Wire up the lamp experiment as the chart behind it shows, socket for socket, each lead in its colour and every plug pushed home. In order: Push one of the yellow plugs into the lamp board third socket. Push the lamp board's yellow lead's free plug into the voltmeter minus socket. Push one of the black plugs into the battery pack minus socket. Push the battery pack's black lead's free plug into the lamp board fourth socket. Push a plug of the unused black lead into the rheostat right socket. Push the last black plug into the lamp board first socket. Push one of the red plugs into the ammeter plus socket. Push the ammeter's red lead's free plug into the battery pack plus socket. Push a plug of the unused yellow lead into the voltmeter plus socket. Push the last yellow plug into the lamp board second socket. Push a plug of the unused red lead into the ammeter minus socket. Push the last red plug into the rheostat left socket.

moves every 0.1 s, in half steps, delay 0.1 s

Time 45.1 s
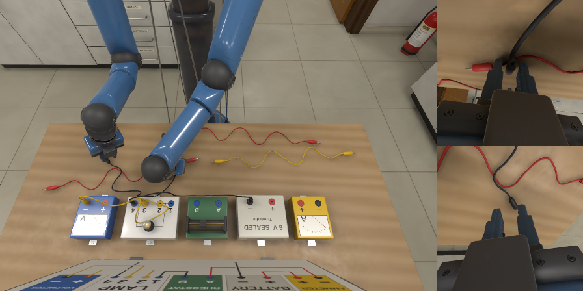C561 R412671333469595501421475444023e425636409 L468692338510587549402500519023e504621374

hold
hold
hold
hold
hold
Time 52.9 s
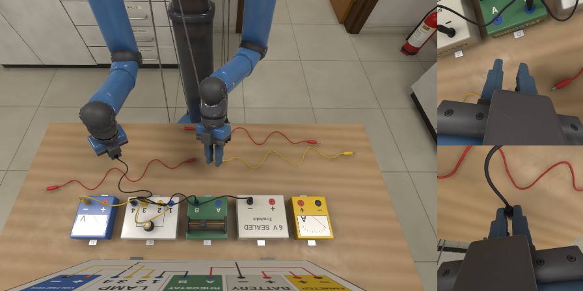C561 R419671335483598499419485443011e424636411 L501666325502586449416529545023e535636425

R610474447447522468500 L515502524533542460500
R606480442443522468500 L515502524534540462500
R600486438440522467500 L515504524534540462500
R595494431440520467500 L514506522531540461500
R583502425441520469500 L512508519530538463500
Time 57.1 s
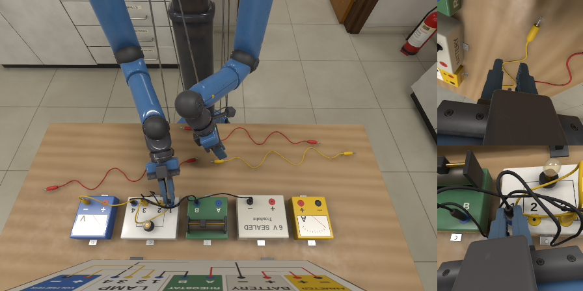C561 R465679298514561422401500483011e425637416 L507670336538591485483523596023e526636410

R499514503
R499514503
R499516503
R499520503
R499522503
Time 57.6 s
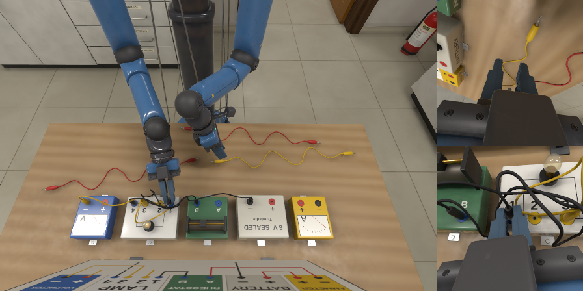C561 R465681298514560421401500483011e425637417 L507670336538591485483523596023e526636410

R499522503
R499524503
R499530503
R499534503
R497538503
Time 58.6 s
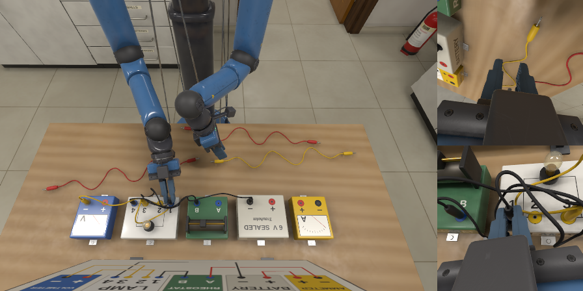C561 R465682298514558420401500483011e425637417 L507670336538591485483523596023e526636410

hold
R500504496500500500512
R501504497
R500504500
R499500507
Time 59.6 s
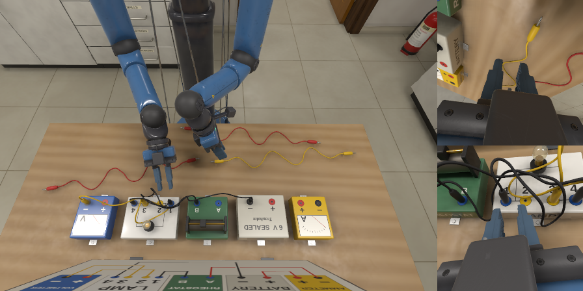C561 R460676309514558420401500483023e420636427 L507670336538591485483523596023e526636410

R417452555 L449494502493504503500
R404458539 L424498500495502504500
R395466525500500500500 L406506499498500505500
R391478510 L398522500504498505500
R392490496 L401534503512496502500
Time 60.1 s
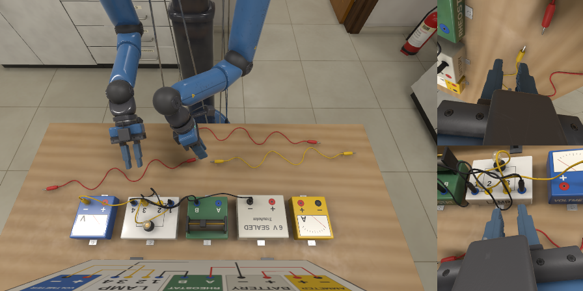C561 R435665321515558420402501482023e421632447 L488671336535592482484525595023e521635405

R404502489 L419540504516494496500
R423512487 L441542505517492493500
R444518491 L463536505516494491500
R464520498 L478528505513494490500
R483510501 L491514504508496494500
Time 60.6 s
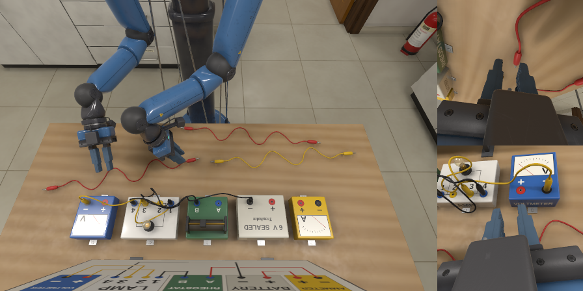C561 R413667318515558420402501483023e431634441 L471681336542591497479513597023e506630394

hold
R501500502 L500500500
hold
R500500500 L503502501
L517512504503498497500
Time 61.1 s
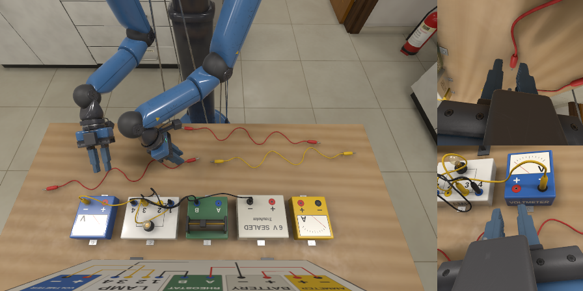C561 R412668319514558420401500483023e432634441 L470682337543590500478511597023e503628391

L532526508506496493500
L536538513512494486500
L531542513518490481500
L519532509518492481500
L511520506512494486500
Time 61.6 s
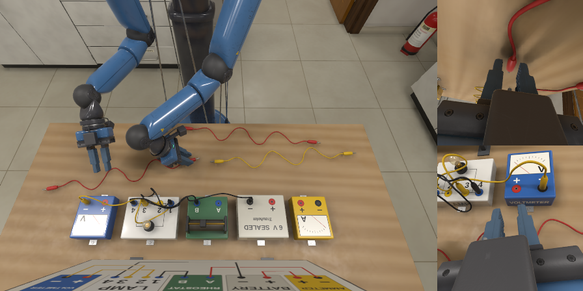C561 R412668319514558420401500483023e432634441 L478691340553584512473503596023e503627389

L505510502506496493500
L503504501
hold
L503504501501500502477
hold
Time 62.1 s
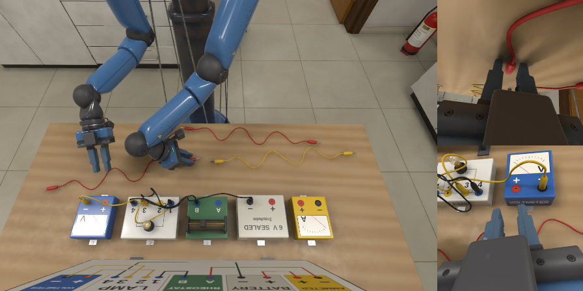C561 R412668319514558420401500483023e432634441 L479692340556581517471500596023e500624385

hold
hold
L501504502500500500500
hold
hold
hold
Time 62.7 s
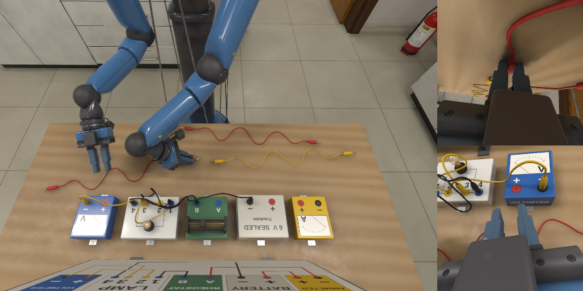C561 R412668319514558420401500483023e432634441 L479692340557581517471500596011e500624385

R513496499507490512500 L501488497489506511500
R526494500517480525500 L504470494477510523500
R536492502520474533500 L520452491472502527500
R543492503521472534500 L537442491471494530500
R550492500525470537500 L559440490473486529500
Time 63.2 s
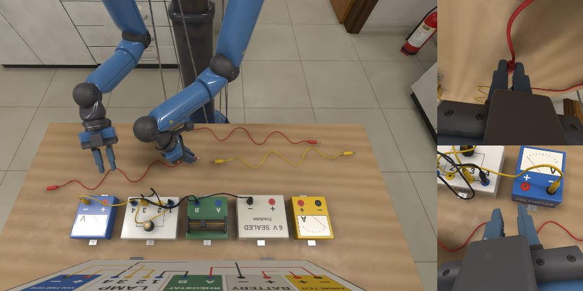C561 R418667319513570430407484467023e429635438 L481685338543590501473511595011e509631394

R560494498529466542500 L582442489477474527500
R568496497530462546500 L600450484481468528500
R573496497530462546500 L607458480487468525500
R575496498530462546500 L611466479485472526500
R575498498530462546500 L610472473476476530500
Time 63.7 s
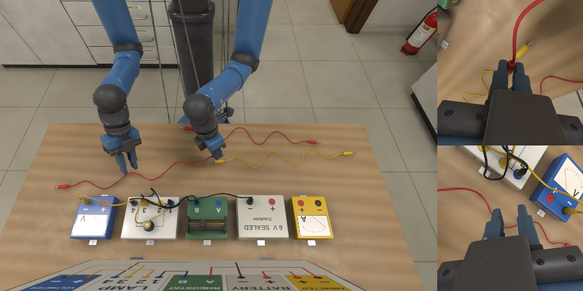C561 R436665319499589454436464432023e423637424 L506671334518598491446518582011e527636408

R575498498530462546500 L610476468470478532500
R573498497532462545500 L609478464468478533500
R570498496532462545500 L608480458467478534500
R566500496530462546500 L609484454467478534500
R557502495529464542500 L608488447467476534500
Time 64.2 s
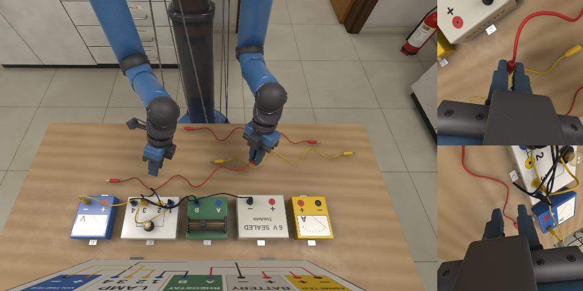C561 R456665318470592475483469407023e434634401 L536665325492593465425517563011e531637420

R546500496527466538500 L606492442466476536500
R538500497522472532500 L601498437462474538500
R534504498514482522500 L596504431461472541500
R525504498507490512500 L582512432467476534500
L559522440479484522500
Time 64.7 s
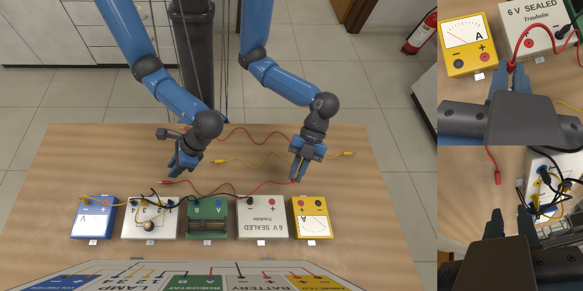C561 R468666318448583482514488402023e448628390 L564665309474569432408504539011e534637415

L535528450489492511500
L515526463
R498500501 L503522477
R501500502500500500500 L499516487
R501500502 L499510492
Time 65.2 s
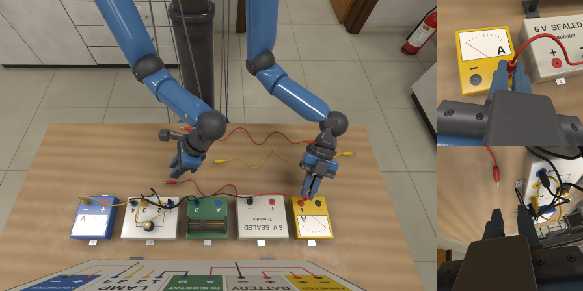C561 R469666317448583482515488402023e449628389 L571672298473562426406500534011e540636407

hold
hold
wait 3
L498498501
hold
hold
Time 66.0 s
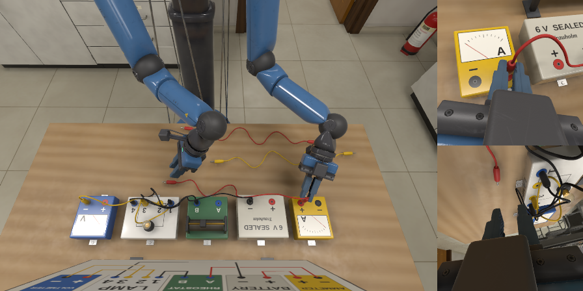C561 R469666317447583482515488402023e449628389 L571673297473562426406500534011e540636406

hold
L500502500
L499506503
L499510503
L500512500
L500510500
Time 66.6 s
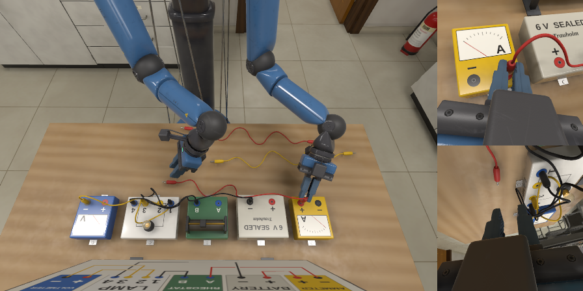C561 R469666317447583482515488402023e449628389 L570675298473562426406500534011e540636406

L500510500
L500510500
L499512503
L499514503
L499516503
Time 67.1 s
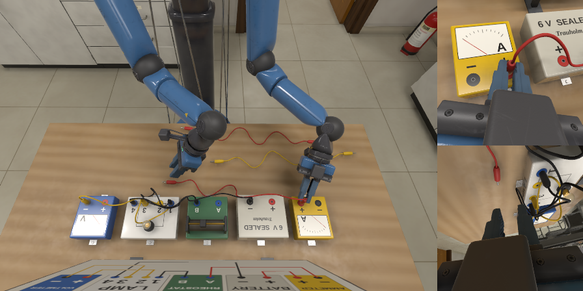C561 R469666318447583482515488402023e449628389 L571677298473561426406501534011e540636406

L499516503
L499520503
L499522503
L499524503
L499522503
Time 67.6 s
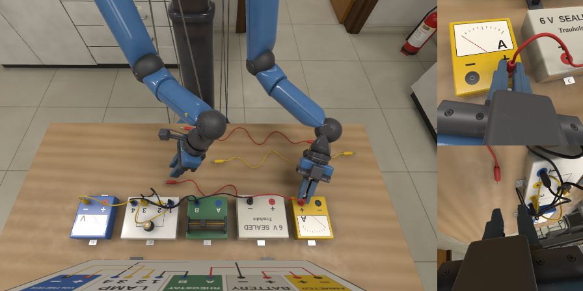C561 R469666318448583482515488402023e449628389 L571679298473560425406501534011e540636406

L499528503
L499532503
L499538503
L498542505
L502504495502500499500
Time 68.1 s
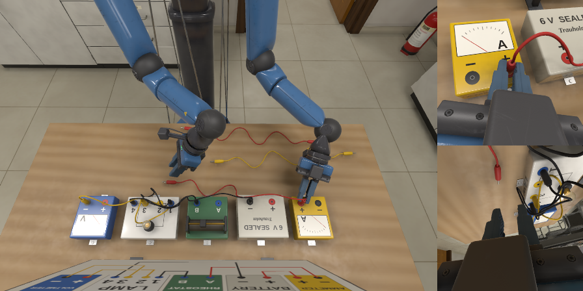C561 R468666318448583482515488402023e449628389 L571679298473558423406501534012e540635406

hold
L502502495
hold
hold
hold
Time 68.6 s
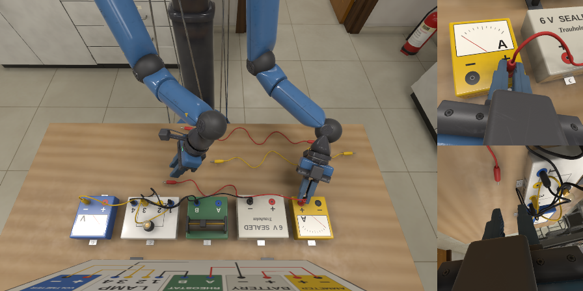C561 R469666318447583482515488402023e449628389 L571679298473559424406501534011e540636406

R497522499505510502500 L503502497500500500512
R492546501511520506500 L504502498
R484572503514524507500 L504502500
R478590505516524506500 L507500506
R476584506510516504500 L512490528
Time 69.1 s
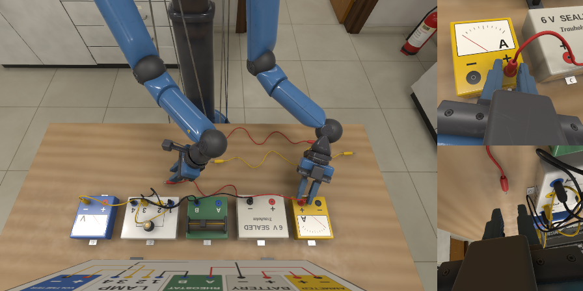C561 R466678318442581497501497400023e451625384 L572680298473559424406501535023e540636406

R479566502 L517480549
R484546503 L521466560
R490530502499500498477 L523456564
R496514502 L518460551
L511468530
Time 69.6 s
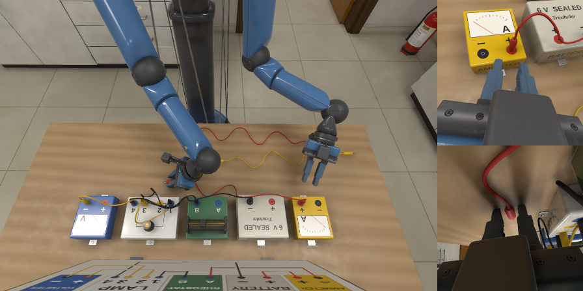C561 R462692319441581503496500400023e452623380 L577672312473559424406501534023e537636413

L505484513
hold
hold
L500498500
hold
R503488501499500498500 L498498501505492507500
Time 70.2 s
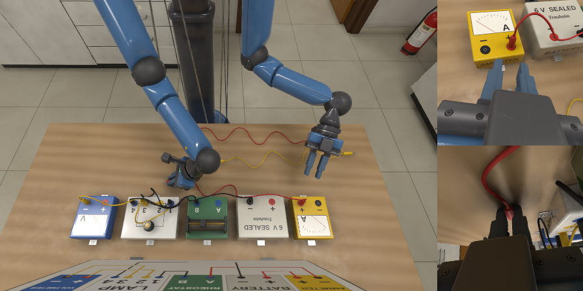C561 R462692319441581502496500400011e452623380 L578669315473559424406501534023e535637414

R510460502498502496500 L495494504515482515500
R529436503490510487500 L489490511525474524500
R557426506480520467500 L486488517533466532500
R583430506471528453500 L483490520536460534500
R602440504467532449500 L479492522539458536500
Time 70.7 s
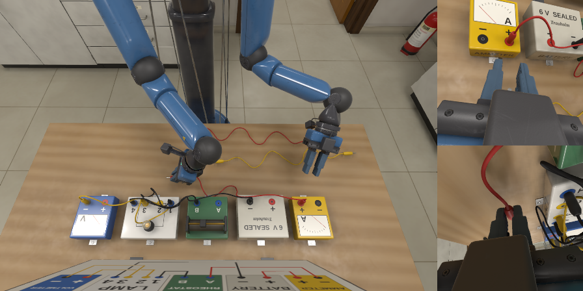C561 R469680319453588499488493401011e449626384 L576667317476567430403480514023e534637415

R615450499466532447500 L475494524538458538500
R625458492466532445500 L473494524538458538500
R629464486468532444500 L472496525540460537500
R629468482468532444500 L472498527540460537500
R625472473466532445500 L471498528538458538500
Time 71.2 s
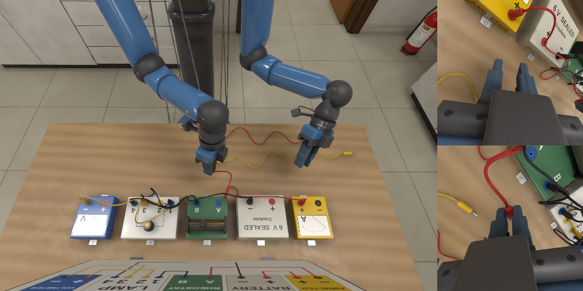C561 R500667319498597477451479415011e450628390 L569665324474581448420451464023e535637414

R620478466463532444500 L468498527538458538500
R611486459463532444500 L470500526540458537500
R600494453466532445500 L470504526540458537500
R587504450469526452500 L471504523538458538500
R573518447475518463500 L470506521538460538500
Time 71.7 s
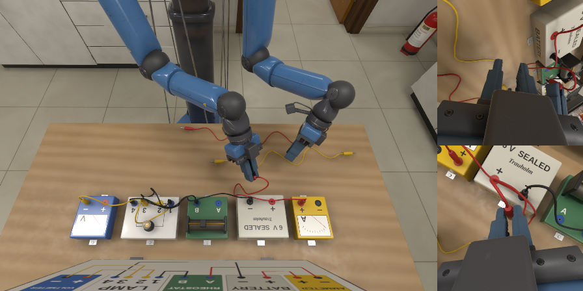C561 R532662309532576444419491441011e453628394 L560665331461585466463451421023e536636412

R557528454483512477500 L474506520537460536500
R535528465 L478506516534462533500
R518524477 L482510514529468527500
R509520485 L482514514521478519500
R503514492 L487510510512488512500
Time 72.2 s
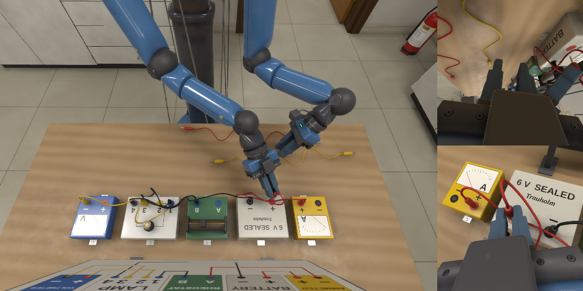C561 R546668299539562432413500450011e461623389 L553667336444579476508476403023e537636411

L495504504
L498500501501500502500
hold
hold
L500500500
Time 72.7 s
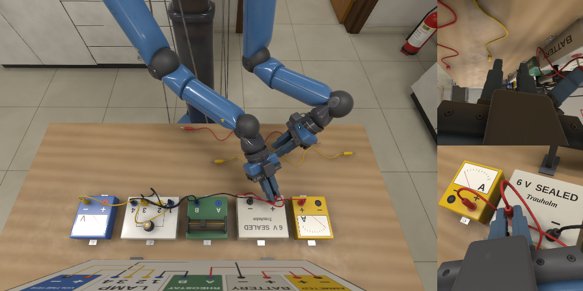C561 R546669298539562432413500450011e462622388 L552669337440577477515482403023e537636412

R500498500
R502490499
R505484496
R508488488
R509496481
R507506482
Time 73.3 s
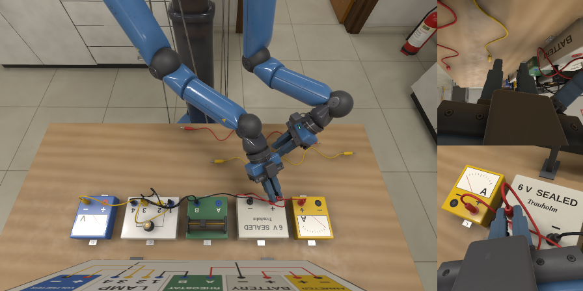C561 R548667296539562432413499450011e463621387 L552669337440577477515482403023e537636412

R504516490
R499516498
R496514506
R493508514
R490502522
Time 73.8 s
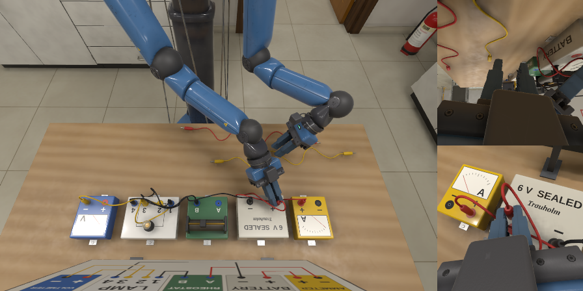C561 R548671295539562432413500450011e465619385 L552669337440577477515482403023e537636412

R488498529
R487498531
R486498532
R486500534
R486500534
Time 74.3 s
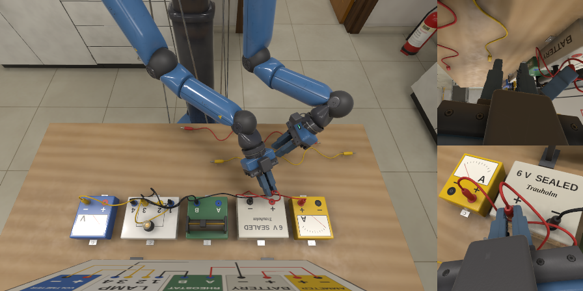C561 R544671303539562432413500450011e460625391 L552669337440577477515482403023e537636412

R487498530
R492492521
R498486510
R503480497
R506476484
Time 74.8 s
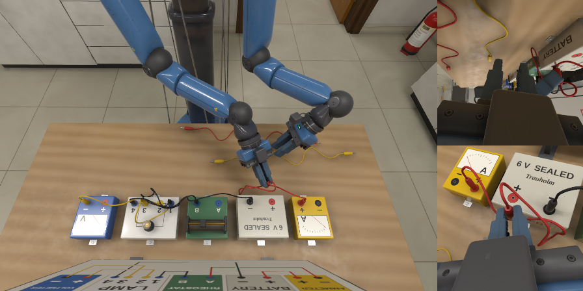C561 R542669308539562432413499450011e455628396 L552669337440577477515482403023e537636412

R514484466
R519500457
R516510461
R512514471
R508512483
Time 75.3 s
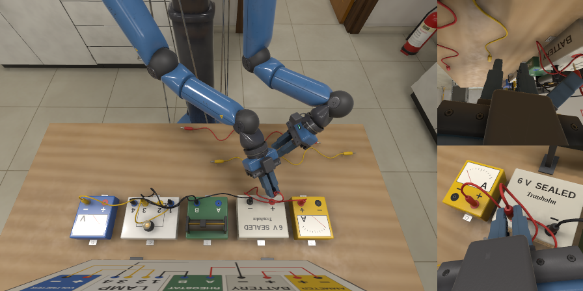C561 R546668299539562432413499450011e461624390 L552669337440577477515482403023e537636412

R504508494
hold
hold
R500500500
hold
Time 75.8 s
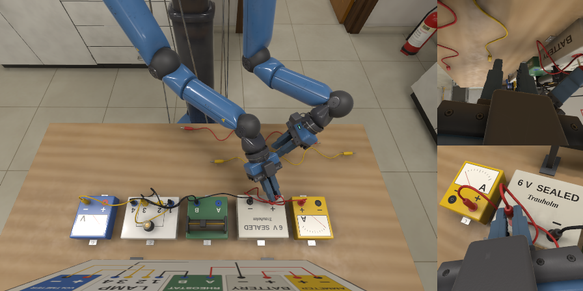C561 R547669298539562432413500450011e463622388 L552669337440577477515482403023e537636412

hold
R498502505
R497504508
R499506507
R500506500
R501506487
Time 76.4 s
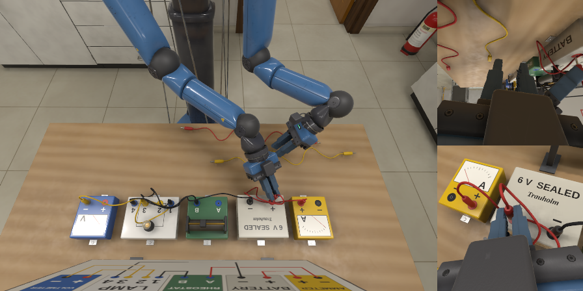C561 R546670299539562432413500450011e462622388 L552669337440577477515482403023e537636412

R501502471
R500500459
R501498452
R503498451
R503498455
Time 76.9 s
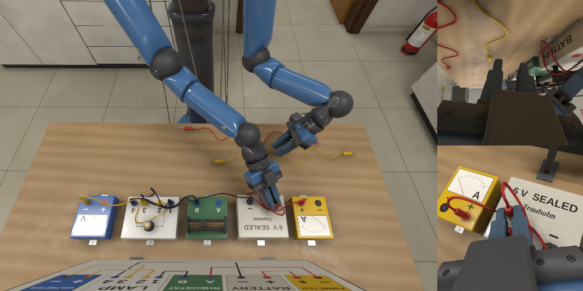C561 R547671290539562432413499450011e466618382 L552669337440577477515482403023e537636412

R501498487
R500496520
R497498543
R496494552
R497494545
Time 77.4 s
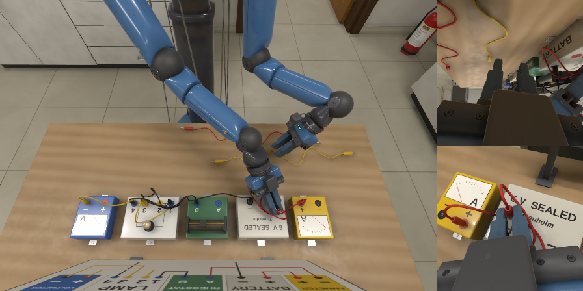C561 R547671289539562432413499450011e466617382 L552669337440577477515482403023e537636412

R498494531
R500496520
R499498509
hold
R501498502
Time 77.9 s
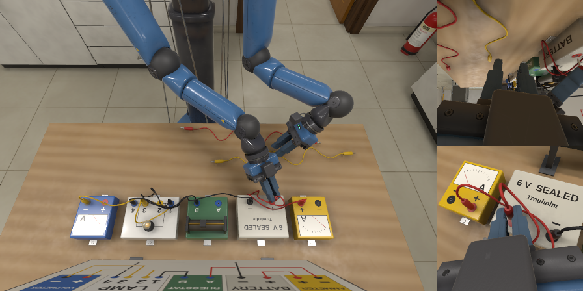C561 R546670297539562432413499450011e462622388 L552669337440577477515482403023e537636412

hold
hold
R500500500
R500504500
R501508502
R499510503
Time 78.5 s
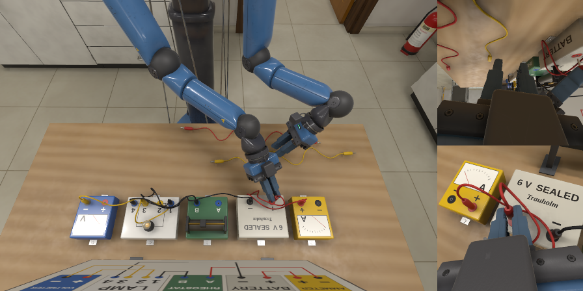C561 R547670298539562432413499450011e462622388 L552669337440577477515482403023e537636412

R498510501
R498512501
R500510500
R501512502
R499512503
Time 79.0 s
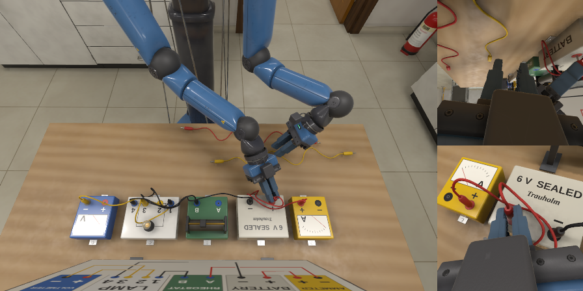C561 R547673298539561431413499450011e463622388 L552669337440577477515482403023e537636412

R499514503
R499516503
R499516503
R499520503
R499524503
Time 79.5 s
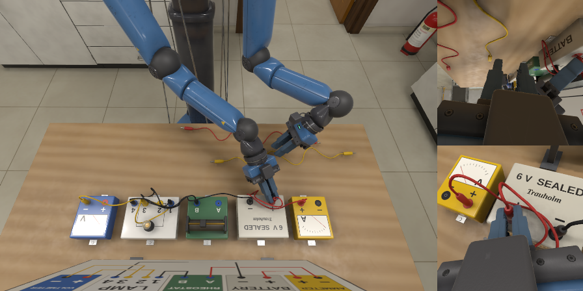C561 R546674298539560431413499450011e463621387 L551669337440577477514482403023e537636412

R499526503
R499526503
R499530503
R499534503
R499538503
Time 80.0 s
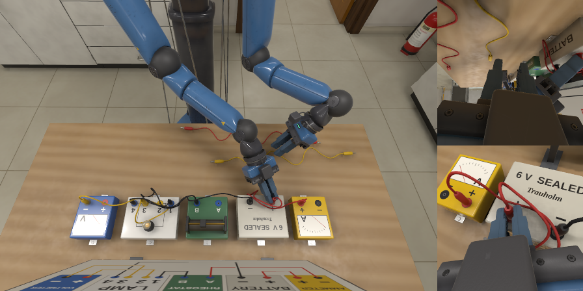C561 R546676298540559430413500451011e463621387 L551668338440577477514482403023e537636412

R499544503
R504504494500500500500
hold
R505504496
hold
